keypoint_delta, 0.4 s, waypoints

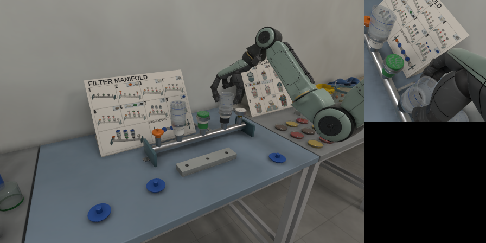R 180 289 817, 0 100 0, -87 0 50, 55, tips 18 18 148, 32 93 150, 8 92 149, -14 51 68. Camera 473, 0 43 90, 100 0 0

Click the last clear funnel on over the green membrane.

R500471502514500491486500508t501493500i499508500m500510500r500498511
